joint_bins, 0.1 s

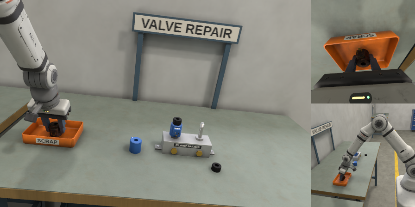R joints 2 33 110 1 16 0, 641 -17 29, 35 -1 -94, 4 100 1, 37. Torso joints 485. Base. Camera -51 -286 443, 92 -7 -38, -3 -99 12

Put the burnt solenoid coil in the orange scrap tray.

128 128 128 124 127 133 111 128 128 128 128
